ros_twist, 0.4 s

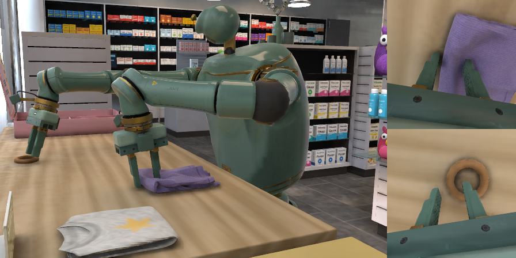R 774 -51 33, 31 10 -95, 28 -96 0, 35. L 548 302 18, -15 0 -99, -99 0 15, 37. Base. Camera 816 1125 267, -42 -90 -15, -91 42 1

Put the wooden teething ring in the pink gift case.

right_twist: {linear: {x: 0.010, y: 0.004, z: -0.037}, angular: {x: 0.00, y: 0.00, z: 0.05}}
right_gripper: {position: 0.026}
left_twist: {linear: {x: -0.016, y: 0.000, z: 0.001}, angular: {x: 0.00, y: 0.09, z: 0.00}}
left_gripper: {position: 0.024}
cmd_vel: {linear: {x: 0.000, y: 0.000}, angular: {z: 0.000}}
